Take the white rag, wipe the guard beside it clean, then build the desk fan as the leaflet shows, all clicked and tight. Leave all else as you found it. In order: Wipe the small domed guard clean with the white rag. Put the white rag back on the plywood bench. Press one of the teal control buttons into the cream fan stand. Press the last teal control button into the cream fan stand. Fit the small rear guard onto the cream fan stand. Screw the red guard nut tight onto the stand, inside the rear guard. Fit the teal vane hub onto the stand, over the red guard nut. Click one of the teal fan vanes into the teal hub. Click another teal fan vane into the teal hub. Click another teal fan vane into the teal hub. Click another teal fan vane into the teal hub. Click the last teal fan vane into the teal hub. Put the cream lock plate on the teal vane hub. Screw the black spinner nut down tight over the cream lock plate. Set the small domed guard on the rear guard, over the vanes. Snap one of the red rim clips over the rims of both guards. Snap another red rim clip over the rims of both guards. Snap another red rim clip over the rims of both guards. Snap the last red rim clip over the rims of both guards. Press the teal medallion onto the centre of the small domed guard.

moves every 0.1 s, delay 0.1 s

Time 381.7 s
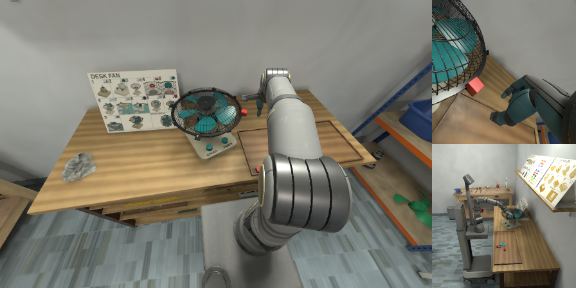C553 R551602372511599499518499598021t513516604i513563605m505536562e528546270 E491553

R558526496498503489500
R558526496498503489500
R557526496498503489500
R557526496497503489500
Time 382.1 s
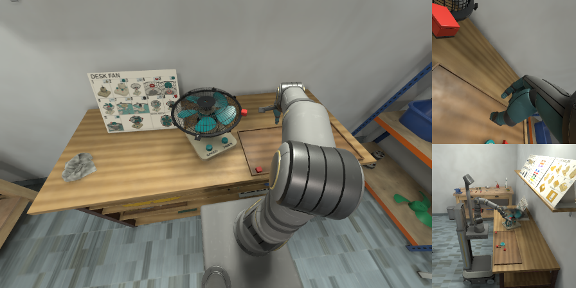C553 R573611370524597495522499598022t513516604i513563605m505536562e534546275 E491553

R557526496497503489500
R557526496498503489500
R557526496498503490500
R557526496498503490500
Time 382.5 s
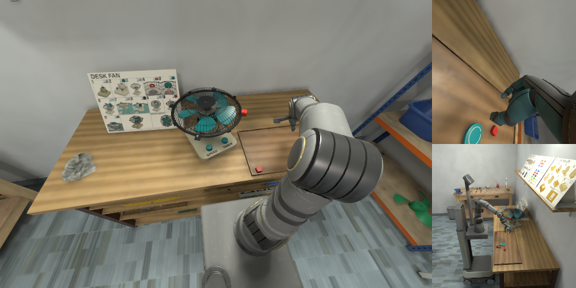C553 R594621368536593491525500597022t513516604i513563605m505536562e544547280 E491553

R558526497497502489500e533510516
R558526496497502489500
R558526496497503489500
R555525496497503490500
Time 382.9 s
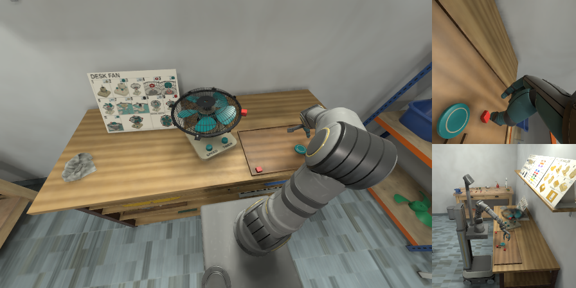C553 R612629366546588486528500596022t513516604i513563605m505536562e552550285 E491553

R542519498498502492500
R527512499499501494500
R513505500
R506502500
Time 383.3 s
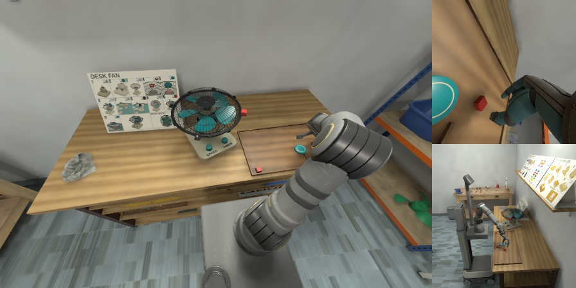C553 R627636365553583483530500595022t513516604i513563605m505536562e560555291 E491553

hold
R501499501
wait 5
R499499500
hold
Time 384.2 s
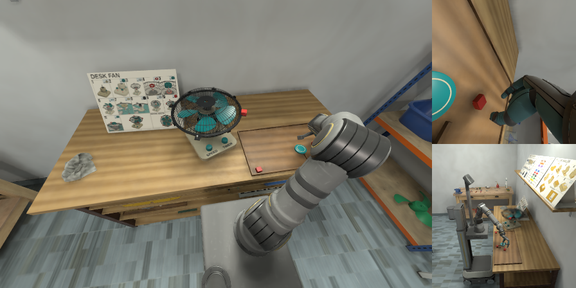C553 R628636365554583483530500595022t513516604i513563605m505536562e560555291 E491553

hold
hold
R497511499
R496522497
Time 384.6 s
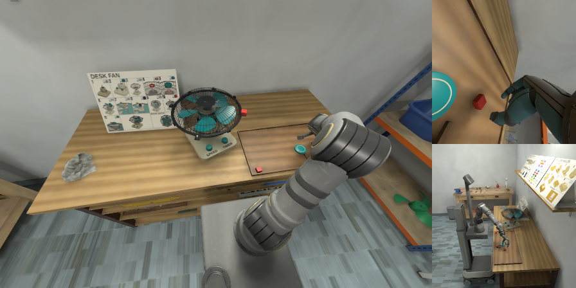C553 R627636365554583483530500595022t513516604i513563605m505536562e560555292 E491553

R496526497
R498522499
R499516500
R500512500
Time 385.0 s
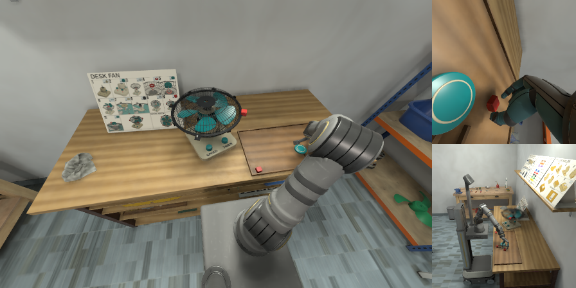C553 R626645364554583483530500595022t513516604i513563605m505536562e561557295 E491553

hold
hold
hold
Rt500503500i500497500
Rt500505500i500495500
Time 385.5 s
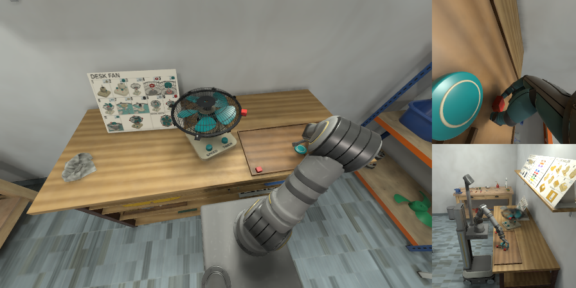C553 R626646364554583483530500595021t513516604i513563605m505536562e562557295 E491553

Rt500505500i500495500
Rt500505500i500495500
Rt500504500i500495500
Rt500504500i500495500
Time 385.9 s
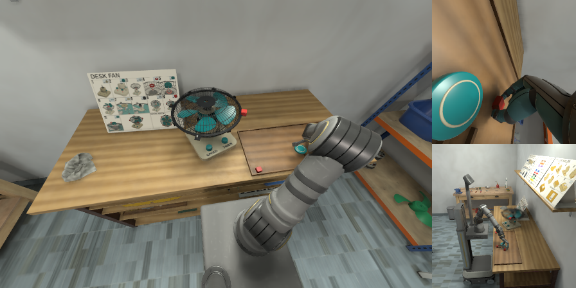C553 R626646364554583483530500595012t513522605i513557605m505536562e562557295 E491553

Rt500504500i500495500
Rt500501500i500498500
Rt500505498i501494498m500500499
Rt501510497i502490497m500500497
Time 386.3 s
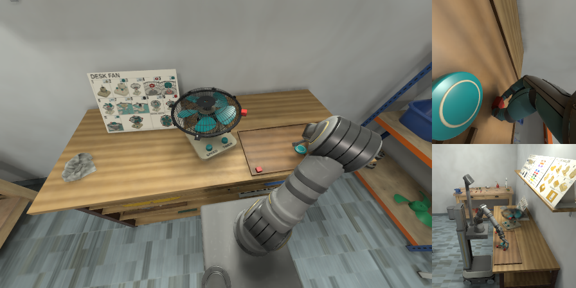C553 R626646364554583483530500595010t513523605i513554606m505536562e562557295 E491553

Rt501512496i502488496
Rm500500497
Rt501512497m500500497
hold
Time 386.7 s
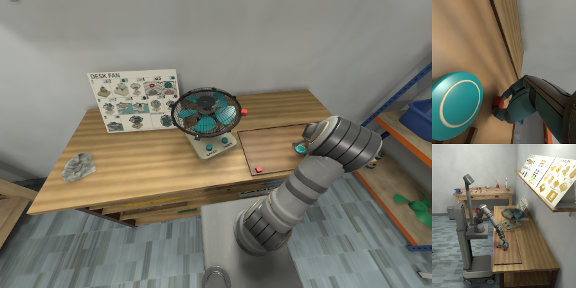C553 R626646364554583483530500595009t513524604i513554605m506536558e562557295 E491553

Rm500500497
hold
R498497501
R489482505500496500500m500500498
R478465509500492500500
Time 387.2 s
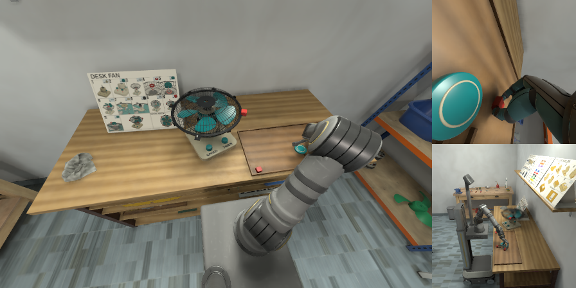C553 R625645365554583484529500596009t513524604i513554605m506537555e561556295 E491553

R464459515500486500500
R454463519500483500500m500501498
R448470522499481500500
R447472522500480500500
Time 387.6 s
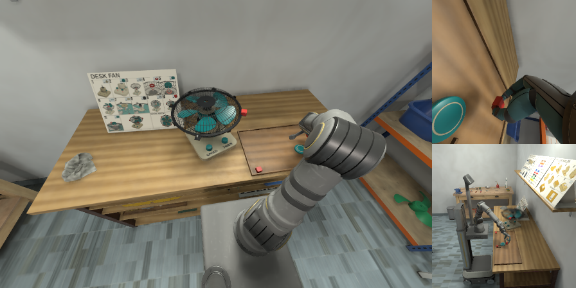C553 R613632370556582493513500599009t513524604i513554605m506537553e554552289 E491553

R447472522500479500500
R447472522500479500500
R447472523499480500500
R447472523499480500500
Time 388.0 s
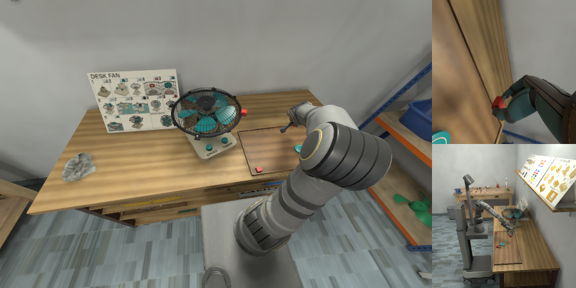C553 R591620380556582508485500599009t513524604i513554605m506538553e548548283 E491553

R447472523500480501500e501498493
R447472523500479501500
R448472522500479501500
R448472523500479500500
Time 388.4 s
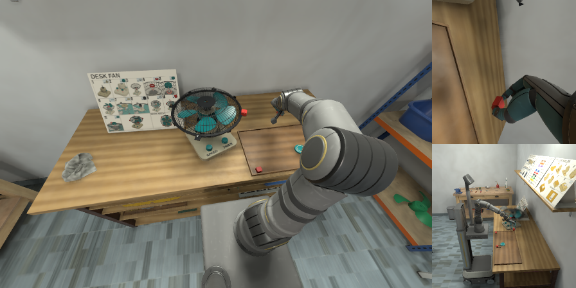C553 R572610388552582522460501592009t513524604i513554605m506538553e548548281 E491553

R448472523500480500500
R448472523500480501500
R448472523500480501500
R448472523500480501500
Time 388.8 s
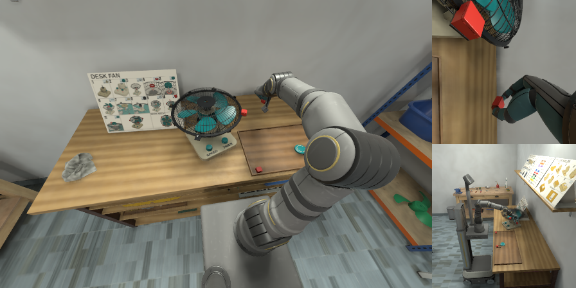C553 R553600397545583534439501579009t513524604i513554605m506538553e553550284 E491553

R447475523500479500500
R446479524500479500500
R446485525501478500500
R445492525500478501500
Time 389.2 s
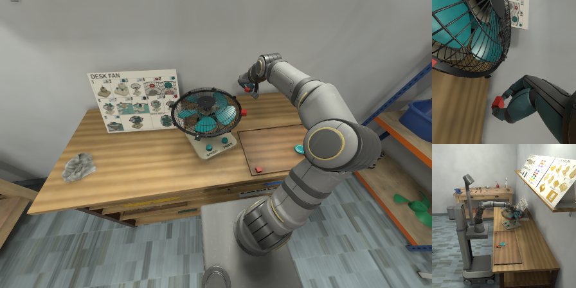C553 R533592406535583545420501560009t513524604i513554605m506538553e557555295 E491553

R443496525500478501500
R443499525500478501500
R443501526501478500500
R445502525501478500500
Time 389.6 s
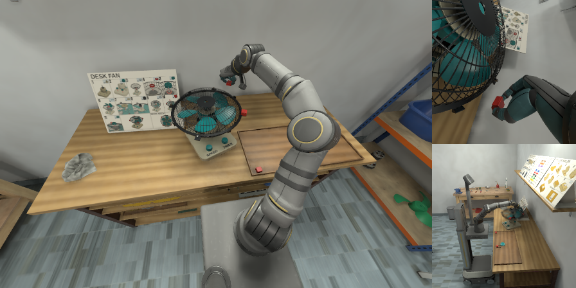C553 R512591415520583552407501536009t513524604i513554605m506538553e554564311 E491553

R457504519501483500500
R472506513501489500500
R486504506501494501500
R494501503
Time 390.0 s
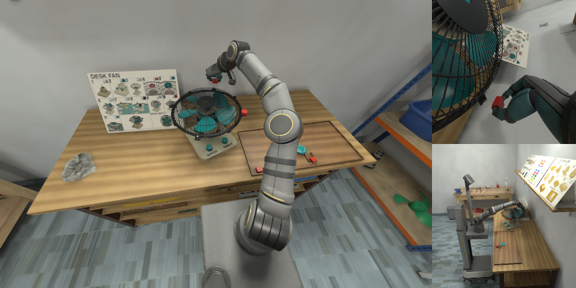C553 R499593420511583555402501519009t513524604i513554605m506538553e546573321 E491553

R498499501
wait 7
R501500500
hold
hold
hold
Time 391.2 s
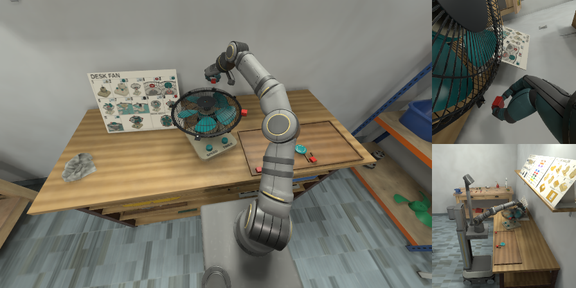C553 R498593421510583555402500519009t513524604i513554605m506538553e546573322 E491553

R500507498502500500500
R500515497503500501500
R500516497503500501500
R501511498
R500506499e506502500
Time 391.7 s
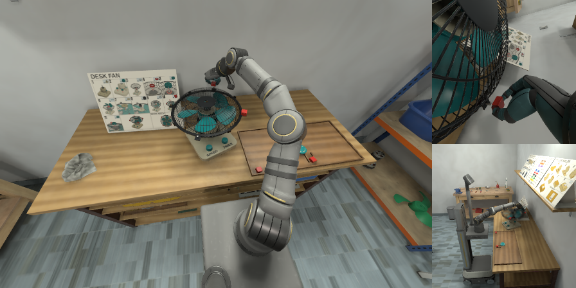C553 R498598420510581558402499519009t513524604i513554605m506538553e550572320 E491553

R501504500e504503501
R500504500e502503501
R500503500
hold
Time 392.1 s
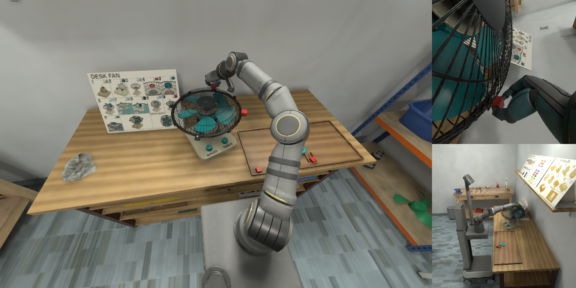C553 R498599420510581558402498519009t513524604i513554605m506538553e552572320 E491553

hold
R501502500t502515496i503485495
R501504500t503527489i505474488m500500501
R501505500t505536482i507466480
